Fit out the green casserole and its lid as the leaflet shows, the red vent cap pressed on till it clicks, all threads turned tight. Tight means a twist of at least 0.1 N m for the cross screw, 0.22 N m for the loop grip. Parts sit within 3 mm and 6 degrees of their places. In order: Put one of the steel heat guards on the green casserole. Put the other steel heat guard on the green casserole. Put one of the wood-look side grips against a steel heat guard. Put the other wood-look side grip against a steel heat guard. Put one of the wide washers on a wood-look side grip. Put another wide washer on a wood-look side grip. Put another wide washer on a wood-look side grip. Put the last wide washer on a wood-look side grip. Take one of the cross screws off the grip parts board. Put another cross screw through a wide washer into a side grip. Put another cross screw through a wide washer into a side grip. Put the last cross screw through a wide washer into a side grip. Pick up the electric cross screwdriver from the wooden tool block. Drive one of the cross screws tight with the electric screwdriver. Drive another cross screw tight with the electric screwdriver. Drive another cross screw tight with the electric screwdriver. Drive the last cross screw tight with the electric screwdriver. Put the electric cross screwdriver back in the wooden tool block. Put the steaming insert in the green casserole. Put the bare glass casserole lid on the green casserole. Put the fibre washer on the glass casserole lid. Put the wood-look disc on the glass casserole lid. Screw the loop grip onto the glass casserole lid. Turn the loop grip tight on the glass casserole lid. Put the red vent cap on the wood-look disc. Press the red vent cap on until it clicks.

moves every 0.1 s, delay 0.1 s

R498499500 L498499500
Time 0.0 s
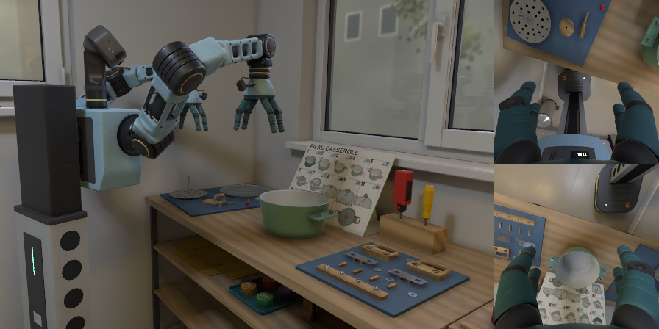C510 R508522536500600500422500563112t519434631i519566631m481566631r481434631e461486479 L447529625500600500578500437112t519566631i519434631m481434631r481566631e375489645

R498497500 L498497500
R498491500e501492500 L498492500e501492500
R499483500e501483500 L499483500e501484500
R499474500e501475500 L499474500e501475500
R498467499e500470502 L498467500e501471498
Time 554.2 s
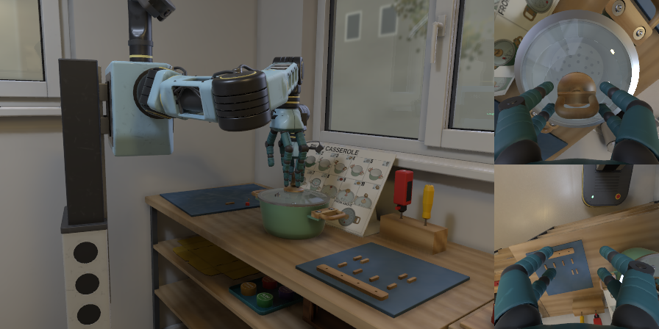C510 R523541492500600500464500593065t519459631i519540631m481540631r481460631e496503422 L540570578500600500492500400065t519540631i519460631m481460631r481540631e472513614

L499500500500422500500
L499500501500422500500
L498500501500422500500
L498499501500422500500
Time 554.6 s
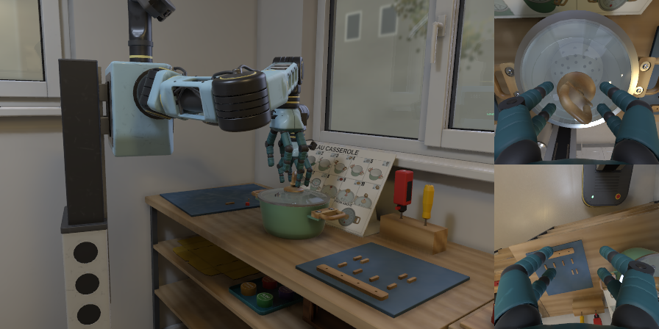C510 R523541492500600500464500593065t519459631i519540631m481540631r481460631e496503422 L540570578500600500570500429065t519540631i519460631m481460631r481540631e472515613

L498499500500422500500
L498499501500422500500
L498500500500422500500
L499499500500422500500
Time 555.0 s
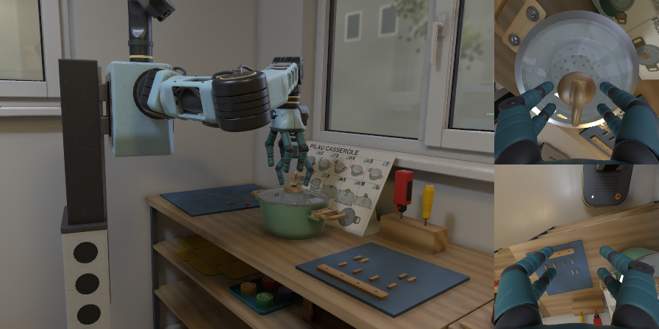C510 R523541492500600500464500593065t519459631i519540631m481540631r481460631e496503422 L540570578500600500600500508065t519540631i519460631m481460631r481540631e472517613

L499500501500422500500
L499500501500422500500
L498500501500422500500e499510495
L498499500500422500500
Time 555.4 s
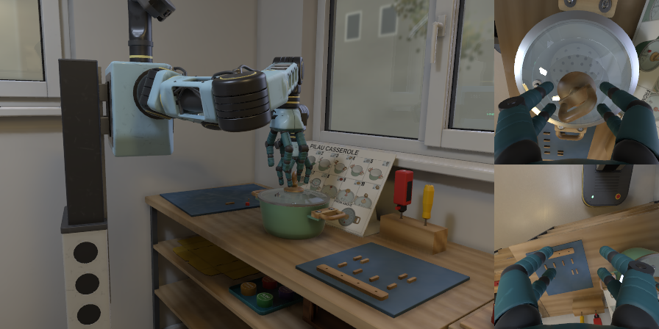C510 R523541492500600500464500593065t519459631i519540631m481540631r481460631e496503422 L540570578500600500559500581065t519540631i519460631m481460631r481540631e471519612

L498499500500422500500
L499499500500422500500
L498500500500423500500
L498500501500433500500
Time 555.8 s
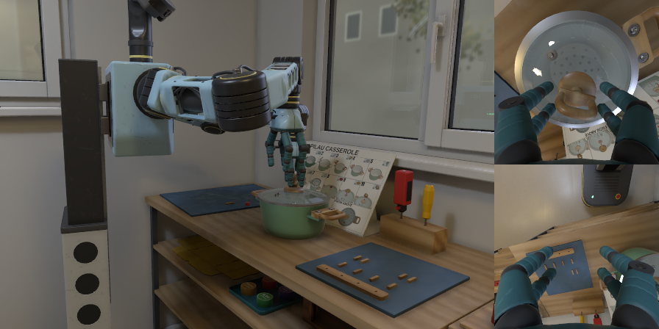C510 R523541492500600500464500593065t519459631i519540631m481540631r481460631e496503422 L540570578500600500476500597065t519540631i519460631m481460631r481540631e471522611

L499499501500447500500t500494500i500506500m500506500r500494500
L499499501500467500500t500488500i500512500m500513500r500488500
Lt500488500i500512500r500488500
Lt500488500i500512500m500512500r500488500
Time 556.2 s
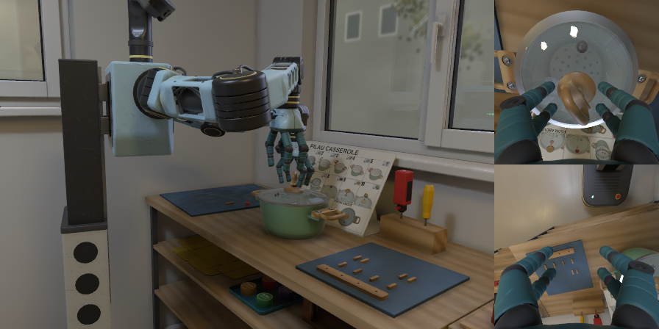C510 R523541492500600500464500593065t519459631i519540631m481540631r481460631e496503422 L540570578500600500428500569051t519533631i519466631m481467631r481534631e471523610

L498500500t500488500i500512500m500512500r500488500
Lt500489500i500508500m500511500r500488500
Lt500500499i500504499m500502499r500496499
Lt500497498i500511496m500509497r500489496
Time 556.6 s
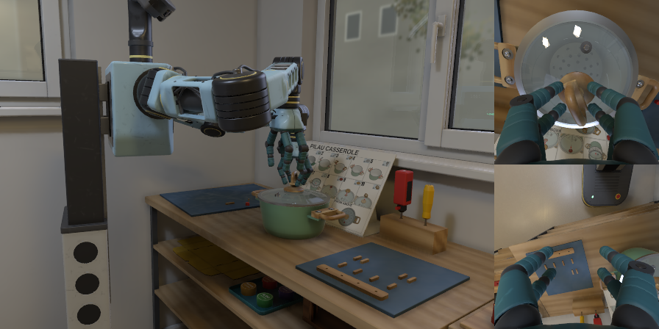C510 R523541492500600500464500593065t519459631i519540631m481540631r481460631e496503422 L540570578500600500426500567027t519519631i519476631m481480631r481523631e471523610

Lt500491495i500522491m500518492r500480491
Lt500484494i500528488m500525489r500473488
Lt500488495i500522490m500520490r500478490
Lt500485495i500524489m500524489r500474488
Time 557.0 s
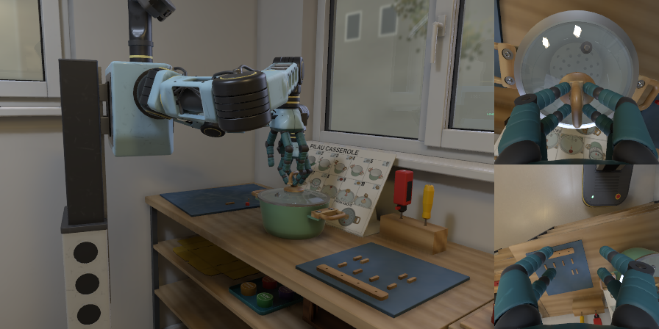C510 R523541491500600500464500593065t519459631i519540631m481540631r481460631e496503422 L540570578500600500426500567015t519515628i519485628m481486628r481516629e471523610

L498498501500504500500
L498499501500524500500
L498500501500547500500i500525488m500524488
L498500501500566500500
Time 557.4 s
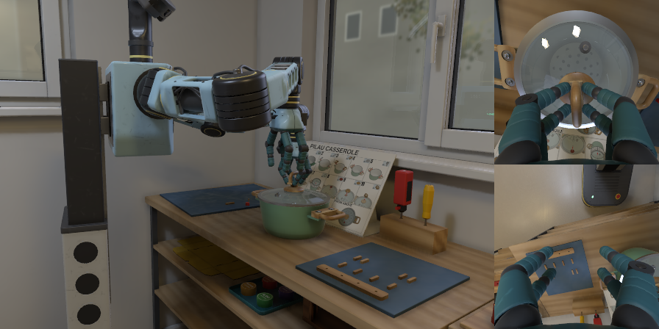C510 R523541492500600500464500593065t519459631i519540631m481540631r481460631e496503422 L540570578500600500435500576014t519514628i519484629m481486629r481516629e471522610

L498500501500575500500
L498500501500577500500
L498500501499578500500
L498500501500578500500
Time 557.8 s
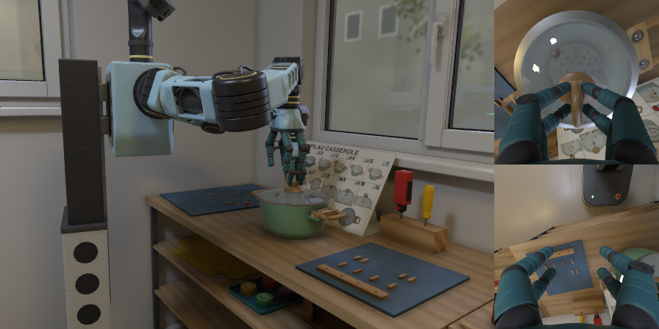C510 R523541492500600500464500593065t519459631i519540631m481540631r481460631e496503422 L540570578500600500510500600014t519514628i519484629m481486629r481516629e471520612

L499500501500578500500
L498500500500578500500
L499500500500578500500
L499500500500579500500
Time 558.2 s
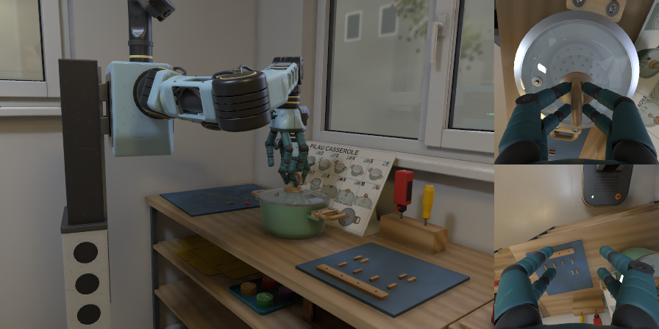C510 R523541492500600500464500593065t519459631i519540631m481540631r481460631e496503422 L540570578500600500582500557014t519515629i519485629m481486629r481516629e472517613

L498500500500579500500e501496500
L498500501500579500500
L498500501500578500500
L498500501500578500500
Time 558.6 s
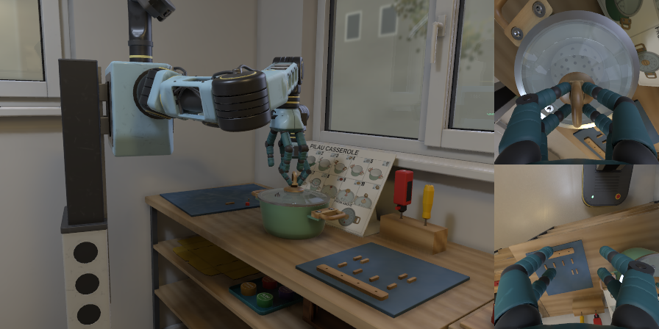C510 R523541492500600500464500593065t519459631i519540631m481540631r481460631e496503422 L540570578500600500596500474014t519515629i519485629m481486629r481516629e472515613

L498500501500578500500
L498500501499578500500
L498500501499578500500
L498500501499578500500
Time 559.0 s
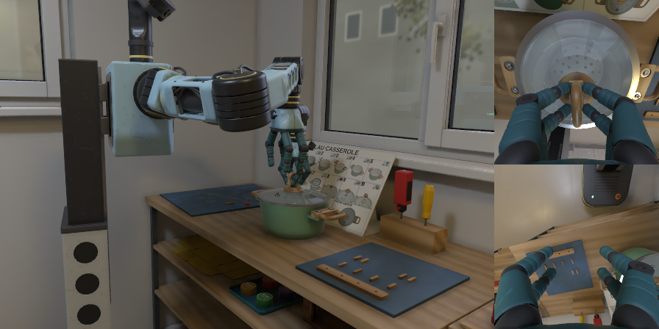C510 R523541491500600500464500593065t519459631i519540631m481540631r481460631e496503422 L540570578500600500543500410014t519515629i519485629m481486629r481516629e472514614

L498500500500579500500
L498500500500579500500
L498500501500579500500
L498500501500578500500
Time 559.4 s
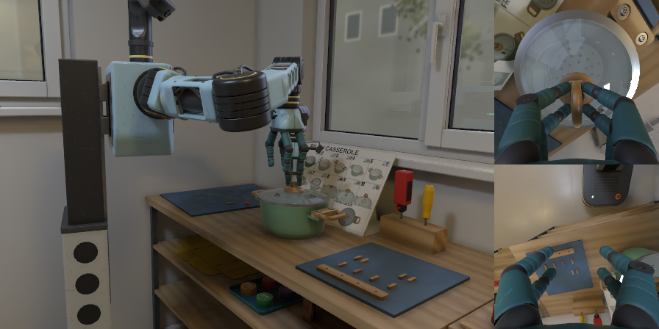C510 R523541492500600500464500593065t519459631i519540631m481540631r481460631e496503422 L540570578500600500458500409014t519515629i519484629m481486629r481516629e472512614

L498500501500574500500
L498500501500554500500
L498500501499531500500
hold
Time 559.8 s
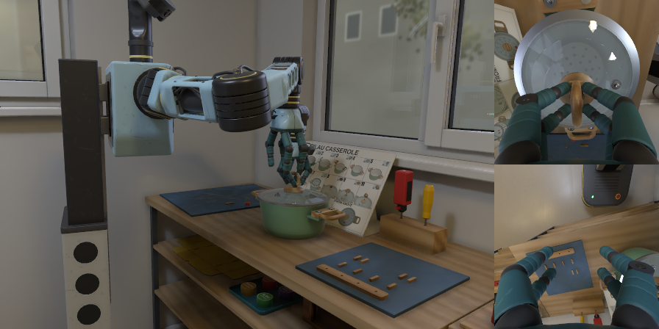C510 R523541491500600500464500593065t519459631i519540631m481540631r481460631e496503422 L540570578500600500408500462014t519515629i519484629m481486629r481516629e472511614

hold
hold
hold
L498500501500523500500
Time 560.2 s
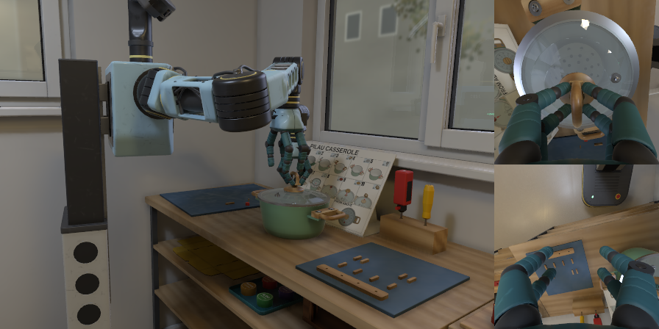C510 R523541491500600500464500593065t519459631i519540631m481540631r481460631e496503422 L540570578500600500405500468014t519515629i519484629m481486629r481516629e472511614

L498500501500546500500
L498500501500556500500
L498500501500550500500t500489496i500519491m500519491r500480491
L498500501500532500500t500496499i500507498m500507498r500493498
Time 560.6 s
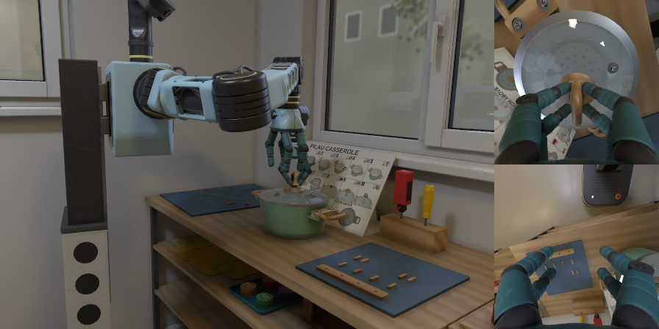C510 R523541491500600500464500593065t519459631i519540631m481540631r481460631e496503422 L540570578500600500401500510014t519515629i519484629m481486629r481516629e473510614

L498500501500517500500t500501500i500499500m500499500r500501500
Lt500503500i500497500m500497500r500503500
Lt500505500i500496500m500495500r500505500
Lt500520502i500482501m500480501r500519501
